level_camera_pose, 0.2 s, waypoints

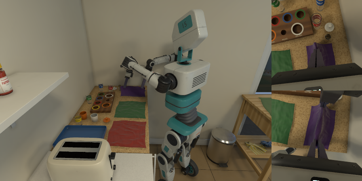R 48 649 1360, -31 95 3, 8 0 100, 9. L -129 648 1379, -31 95 2, 8 0 100, 2. Base. Camera 729, -1 45 89, 100 3 0
R512662590469595503508500600009 L468662595469595502508500600002 B500500500

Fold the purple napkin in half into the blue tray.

R512658590469595503508500600005 L468657594469595502508500600000
